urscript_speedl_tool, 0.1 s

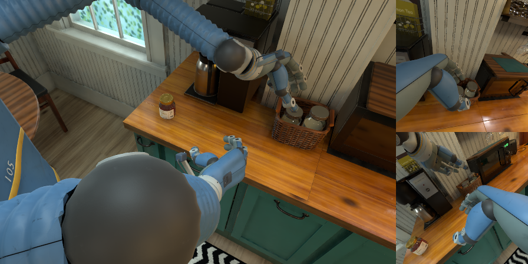R 71 713 543, -25 53 81, 96 0 29, 89, tips 27 17 198, 42 133 199, 11 133 199, -18 65 106. L 340 576 663, 62 75 -22, -38 4 -93, 76, tips 26 -24 198, 42 -126 200, 11 -126 200, -18 -65 107. Camera 1768, 2 76 65, 100 -3 0

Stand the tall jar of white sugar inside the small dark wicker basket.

halt
